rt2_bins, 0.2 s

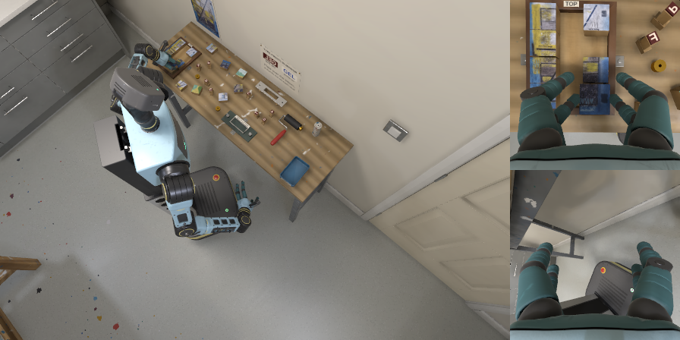R 300 -174 692, 33 77 -54, 36 -63 -69, 112, tips 19 -66 131, 19 66 131, -19 66 131, -19 -66 131. L 145 617 887, 43 22 -88, 47 -88 1, 57, tips 19 36 131, 19 -36 131, -19 -30 131, -19 29 132. Base. Camera 277 -616 2324, 6 32 -95, 94 -33 -5

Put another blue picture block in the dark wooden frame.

0 128 128 128 128 128 128 0 128 128 128 128 128 128 128 128 128 128 128 128 128 128 125 130 128 128 128 128 128 128 128 128 128 128 128 128 128 128 128 128 128 128
